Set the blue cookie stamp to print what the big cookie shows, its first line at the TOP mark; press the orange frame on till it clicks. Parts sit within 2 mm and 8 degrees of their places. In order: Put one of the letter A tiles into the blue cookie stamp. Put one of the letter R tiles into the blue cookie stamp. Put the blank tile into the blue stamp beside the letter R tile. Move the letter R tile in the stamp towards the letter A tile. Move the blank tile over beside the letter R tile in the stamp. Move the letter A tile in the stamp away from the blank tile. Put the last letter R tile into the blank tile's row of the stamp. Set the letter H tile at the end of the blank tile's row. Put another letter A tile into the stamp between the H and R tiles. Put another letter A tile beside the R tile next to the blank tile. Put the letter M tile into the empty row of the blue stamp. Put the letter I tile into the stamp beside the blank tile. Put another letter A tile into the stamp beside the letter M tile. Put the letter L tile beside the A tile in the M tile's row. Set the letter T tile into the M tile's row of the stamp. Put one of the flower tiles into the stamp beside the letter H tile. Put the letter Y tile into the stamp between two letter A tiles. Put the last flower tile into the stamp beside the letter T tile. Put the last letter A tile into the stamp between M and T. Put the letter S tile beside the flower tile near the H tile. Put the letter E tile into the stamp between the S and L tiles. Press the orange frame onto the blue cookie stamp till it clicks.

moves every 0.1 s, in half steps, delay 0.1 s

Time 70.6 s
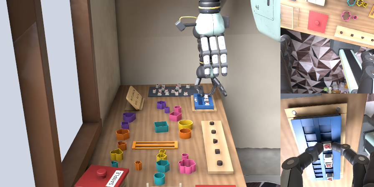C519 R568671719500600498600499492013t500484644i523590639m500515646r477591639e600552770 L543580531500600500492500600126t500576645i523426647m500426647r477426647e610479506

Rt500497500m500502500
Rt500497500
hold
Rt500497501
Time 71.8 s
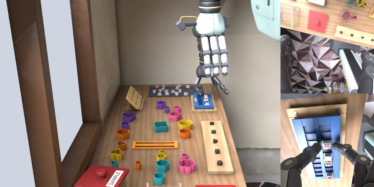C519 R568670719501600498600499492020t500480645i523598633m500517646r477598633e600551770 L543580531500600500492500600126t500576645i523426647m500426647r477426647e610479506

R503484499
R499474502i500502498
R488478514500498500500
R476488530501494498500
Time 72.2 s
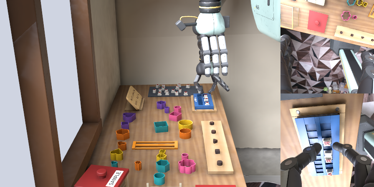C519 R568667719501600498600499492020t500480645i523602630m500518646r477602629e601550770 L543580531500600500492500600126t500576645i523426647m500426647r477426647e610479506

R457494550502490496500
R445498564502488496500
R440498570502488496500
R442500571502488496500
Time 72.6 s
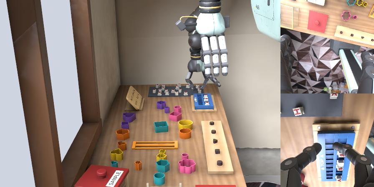C519 R559666729503600499600497499020t500480645i523602629m500518646r477602629e600548771 L543580531500600500492500600126t500576645i523426647m500426647r477426647e610479506

R451504561502488496500e480508495
R460510547501490498500e477510493
R472520533503494499500
R486526518
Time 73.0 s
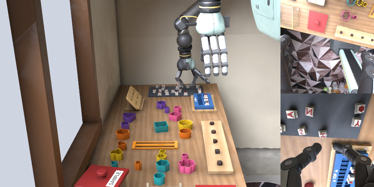C519 R547668744505600500600495508020t500480645i523602629m500518646r477602629e597550770 L543580531500600500492500600126t500576645i523426647m500426647r477426647e610479506

R496518507
R501504503500500500500
hold
hold
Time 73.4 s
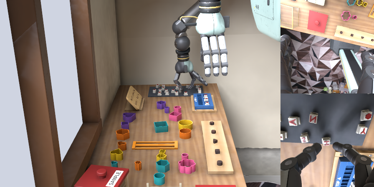C519 R546671746506600501599494508020t500480645i523602629m500518646r477602629e595552769 L543580531500600500492500600126t500576645i523426647m500426647r477426647e610479506

R502510496
R500524496
R500524496
R501514498t500502500m500499500
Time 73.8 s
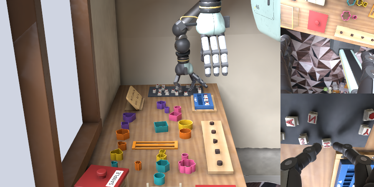C519 R546675745506600501599494508020t500480645i523602629m500518646r477602629e594554768 L543580531500600500492500600126t500576645i523426647m500426647r477426647e610479506

R503506499t500505500m500496500
R503502499
Rt500504500m500496500
Rt500502499i500499501m500497499
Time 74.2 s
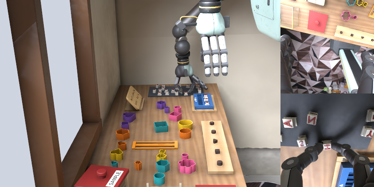C519 R546676745506600501599494508014t500484645i523602629m500515646r477602629e593555768 L543580531500600500492500600126t500576645i523426647m500426647r477426647e610479506

Rt500504499i500495504m500494498r500497503
Ri500494505r500495505
R501494498i500494505r500494505
R501486498i500494505r500495504
R503476499t500504498i500493505r500497502
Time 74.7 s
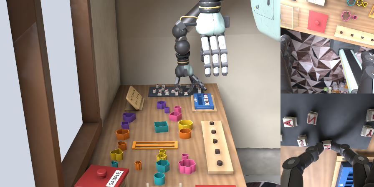C519 R546676745506600501599494508011t500485645i523597633m500514646r477597634e593555768 L543580531500600500492500600126t500576645i523426647m500426647r477426647e610479506

R505466498499500502500i500493505
R522454487495504502500m500494498r500501499
R541450472489508504500i500496502
R566464455483512507500
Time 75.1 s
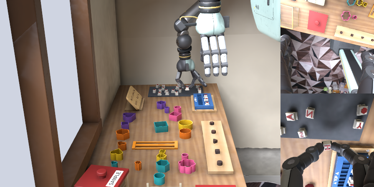C519 R549668743505600498600496507011t500485644i523589639m500514646r477590639e597550769 L543580531500600500492500600126t500576645i523426647m500426647r477426647e610479506

R583480441479514510500
R582494445479514510500
R565502456482512509500
R542510470487508507500
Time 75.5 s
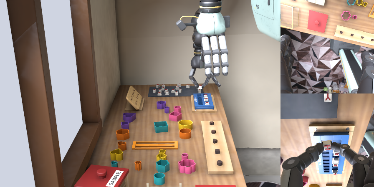C519 R564664732497599484600503497011t500485644i523587640m500514646r477590639e608539772 L544579531500600500492500600126t500576645i523426647m500426647r477426647e610479506

R525512481494504504500
R513508491497502501500
hold
hold
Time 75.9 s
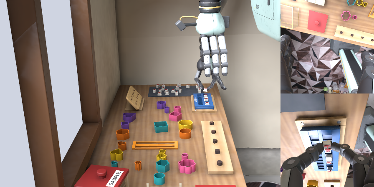C519 R569666728494598480600505494011t500485644i523587640m500514646r477590639e611537773 L543580531500600500492500600126t500576645i523426647m500426647r477426647e610479506

hold
R502508501501500498500
R500518500504500496500
R498516499
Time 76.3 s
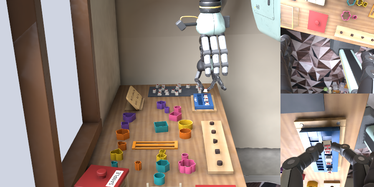C519 R569667728494598480600504493011t500485644i523587640m500514646r477590639e610537773 L543580531500600500492500600126t500576645i523426647m500426647r477426647e610479506

R500510500501500498500
R502506501
R504502500
R506500501
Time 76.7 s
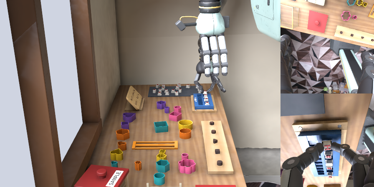C519 R568670728496598482600502494011t500485644i523587640m500514646r477590639e608540772 L543580531500600500492500600126t500576645i523426647m500426647r477426647e610479506

R506500501504500497500
R502504496521502490500
R496506491536502482500t500502500m500496499r500503498
R493504492529502488500t500501500m500499500r500501499
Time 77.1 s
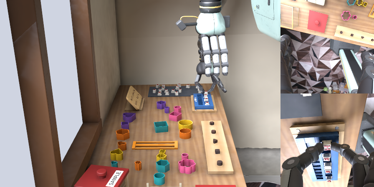C519 R569671728502600492600498493011t500485644i523587640m500513646r477590639e606543772 L544579531500600500492500600126t500576645i523426647m500426647r477426647e610479506

R495500497t500499500m500501500r500501500
hold
Rt500499500m500501500r500499501
Rt500498500m500501500r500499501
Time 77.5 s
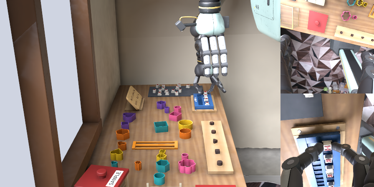C519 R568671728505600500599495492013t500484644i523587640m500515646r477592638e601549771 L543580531500600500492500600126t500576645i523426647m500426647r477426647e610479506

Rt500497500m500502500
hold
Rt500497500
hold
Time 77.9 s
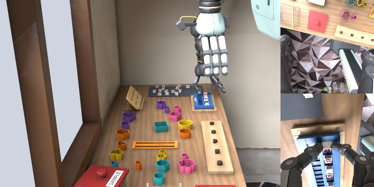C519 R569671728505600500599495492016t500483644i523587640m500517646r477590640e601549771 L543580531500600500492500600126t500576645i523426647m500426647r477426647e610479506

hold
R501498498
Ri500501499r500502499
R501494498i500504498r500504497
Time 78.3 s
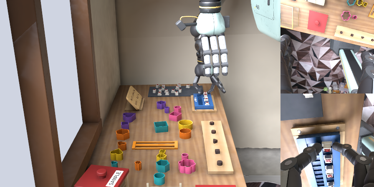C519 R569671728505600500599495492018t500481644i523587640m500517646r477590640e601549771 L543580531500600500492500600126t500576645i523426647m500426647r477426647e610479506

R503490499i500509495m500501500r500507495
Ri500511493r500508494
Ri500509493r500507494
Ri500506495r500506495
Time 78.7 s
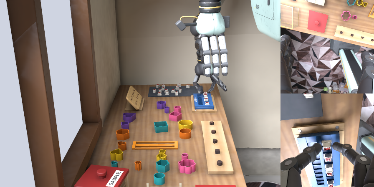C519 R569670728505600500599495491019t500481644i523597634m500518646r477597634e601548771 L543580531500600500492500600126t500576645i523426647m500426647r477426647e610479506

hold
R501500498503500499500i500503497m500499500r500505496
R500500496516502499500t500501500m500497499r500502498
R500498491530506497500t500503499i500498502m500494498r500498501
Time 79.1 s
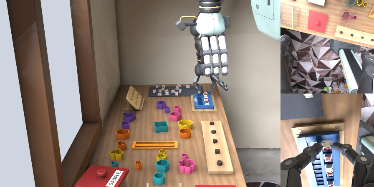C519 R569670728506600503599494491019t500481644i523601631m500517646r477601631e601549771 L543580531500600500492500600126t500576645i523426647m500426647r477426647e610479506

R499498488538508497500t500499500i500502498m500500501r500502498e428566466
R496500489538508497500t500502499i500502498m500497499r500502498
R496500496525504499500t500500501i500504496m500503501r500503498
R501500498t500500501r500503498
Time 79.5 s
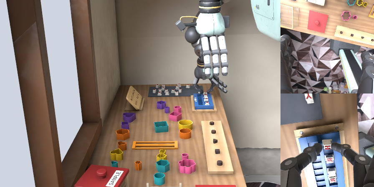C519 R568670726509597524599495485016t500481644i523599632m500515646r477598633e588561764 L543580531500600500492500600126t500576645i523426647m500426647r477426647e610479506

R502502501r500504496
R504506502
Rr500503497
R500502500t500501500m500499500r500503497
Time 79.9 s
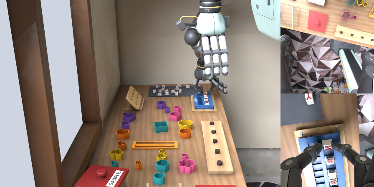C519 R568671726509595528599495484018t500481645i523599632m500517646r477599632e586564763 L544579531500600500492500600126t500576645i523426647m500426647r477426647e610479506

Rt500505500m500496500
R501500498t500503499i500503498m500496499r500503498
Rt500504499i500499500m500494498r500499500
Rt500504499i500497502m500493498r500498502
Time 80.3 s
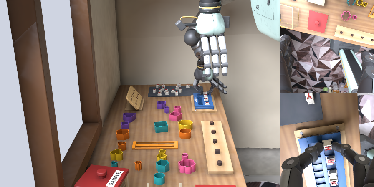C519 R568671726509595528599495484014t500484645i523600632m500515646r477600632e585564763 L543580531500600500492500600126t500576645i523426647m500426647r477426647e610479506

Ri500494504m500494499r500494504
Ri500494505m500496499r500494505
Ri500494504r500494505
Ri500493504r500494504
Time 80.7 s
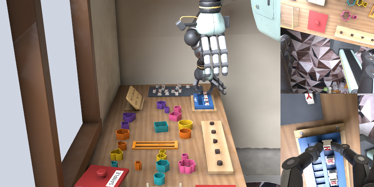C519 R568671726509595528599495484012t500484645i523594636m500514646r477594636e585564763 L543580531500600500492500600126t500576645i523426647m500426647r477426647e610479506

Ri500495503r500499501
Ri500497502
Rr500500499
Ri500498501r500501499
R502496501
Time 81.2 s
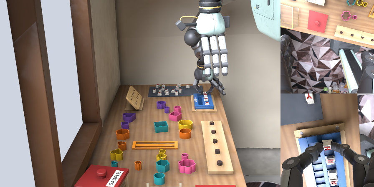C519 R568671726509595528599495484012t500484645i523588640m500514646r477591639e585564763 L543580531500600500492500600126t500576645i523426647m500426647r477426647e610479506

R502492501r500497502
R503486499
R503482499t500505498m500495498r500497502
R502480501r500498501
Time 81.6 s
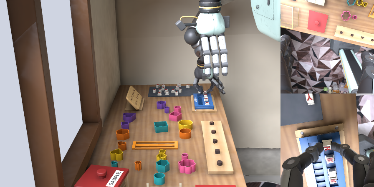C519 R568670726509595528599495484011t500485645i523586641m500514646r477590639e586563763 L543580531500600500492500600126t500576645i523426647m500426647r477426647e610479506

R502482501497500501500m500495499
R506490501481496506500t500504499
R509496505465492511500
R509496509458490517500
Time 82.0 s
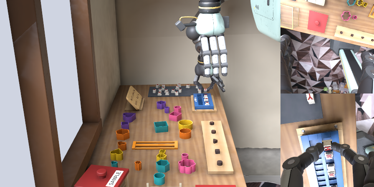C519 R569667726506598520599497486011t500486644i523586641m500514647r477587640e590558766 L543580531500600500492500600126t500576645i523426647m500426647r477426647e610479506

R506494510459488519500
R501494507473492513500
hold
hold
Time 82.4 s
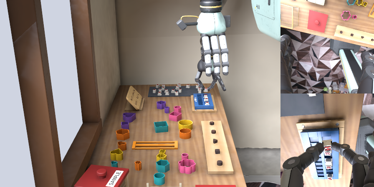C519 R569666727495600497600505493011t500486645i523586641m500514647r477588640e607542772 L544579531500600500492500600126t500576645i523426647m500426647r477426647e610479506

R501500498499500502500
hold
hold
hold
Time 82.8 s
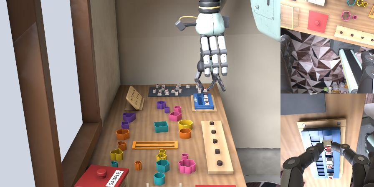C519 R569666727495600496600505493011t500486645i523586641m500514647r477588640e607541772 L543580531500600500492500600126t500576645i523426647m500426647r477426647e610479506

hold
R500508500t500503499m500493498r500499500
R500516500500502500500
R500516500
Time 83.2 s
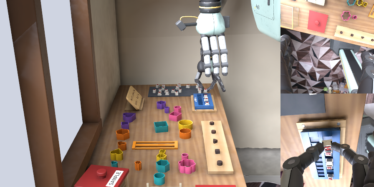C519 R569668727495600496600505493011t500486645i523586641m500514647r477587641e607542772 L543580531500600500492500600126t500576645i523426647m500426647r477426647e610479506

R501510498
R503506499
R503502499
R504500496
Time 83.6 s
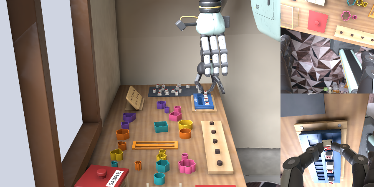C519 R568670727495600496600505492011t500486645i523586641m500514647r477586640e606544772 L543580531500600500492500600126t500576645i523426647m500426647r477426647e610479506

R504500496496500498500
R503506504478498491500
R497508510462498487500t500502499m500495498
R498504508471498492500t500501500m500499500
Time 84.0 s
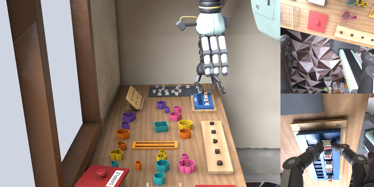C519 R569671727499599486600500492011t500485645i523586641m500513647r477586640e606543772 L543580531500600500492500600126t500576645i523426647m500426647r477426647e610479506

Rt500499500m500501500
R503500499498500499500
Rt500498500m500500499
Rm500501499
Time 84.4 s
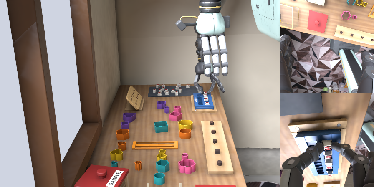C519 R568671728501597476600497493013t500485644i523586641m500515647r477586640e607542772 L543580531500600500492500600126t500576645i523426647m500426647r477426647e610479506

Rt500496501m500503500
Rt500494501m500504500
Rm500502500
Rt500494501m500501500
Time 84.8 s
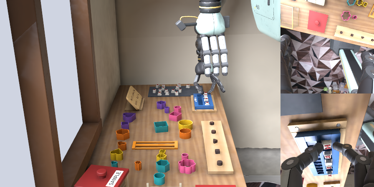C519 R569671728501597476600497493018t500483644i523586641m500518647r477586640e607542772 L543580531500600500492500600126t500576645i523426647m500426647r477426647e610479506

Rt500495501
Rt500495501
Rt500497500i500502499r500502499
R501494498t500501500i500509494r500509495
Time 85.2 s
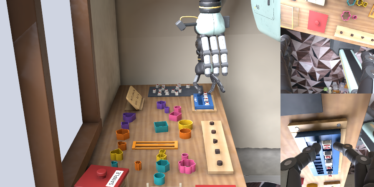C519 R568671728501597476600497493023t500478645i523586641m500519647r477586640e607542772 L543580531500600500492500600126t500576645i523426647m500426647r477426647e610479506

R503490499i500510494r500509494
Ri500509494r500509494
Ri500507494r500507494
R500498500i500506495r500506495
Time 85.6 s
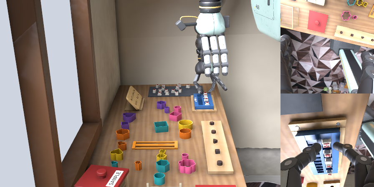C519 R569670727501597476600497493021t500480645i523596634m500519647r477597634e607541772 L543580531500600500492500600126t500576645i523426647m500426647r477426647e610479506

Rr500503497
Rr500502498
Ri500501499
R503490499
R503476499r500505495
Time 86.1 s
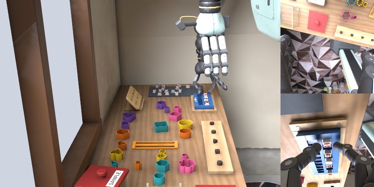C519 R568670728501597476600497493021t500480645i523602630m500519647r477598633e607541772 L543580531500600500492500600126t500576645i523426647m500426647r477426647e610479506

R500474513503490499500
R498484535507474499500
R493494566511454501500
R490496596515432501500
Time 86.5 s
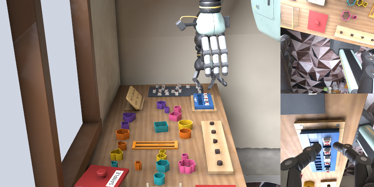C519 R568666730503598478600497498021t500480645i523602629m500519647r477598634e609539772 L543580531500600500492500600126t500576645i523426647m500426647r477426647e610479506

R490498614517420502500
R489498615518418505500
R493500606516424508500
R495506589513436509500
